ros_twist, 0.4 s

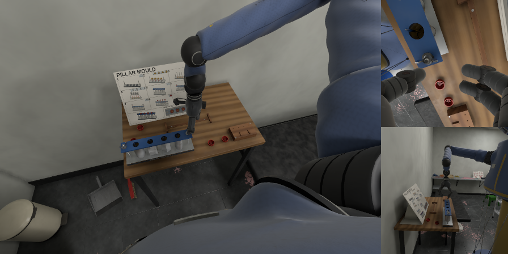R 568 -230 150, 1 1 -100, 85 -52 1, 56, tips 0 -43 170, 15 36 165, -15 36 165. Head -22 53. Camera 125 -35 783, 55 -22 -81, -38 -92 0

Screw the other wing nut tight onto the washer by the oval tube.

twist: {linear: {x: -0.014, y: 0.025, z: 0.054}, angular: {x: 0.01, y: 0.00, z: -1.00}}
gripper: {position: 0.031}
thumb: {thumb_x: 0.000, thumb_y: 0.015, thumb_z: -0.009}
index: {index_x: 0.000, index_y: -0.034, index_z: 0.002}
middle: {middle_x: 0.000, middle_y: -0.034, middle_z: 0.002}
head: {pan: 0.00, tilt: 0.00}
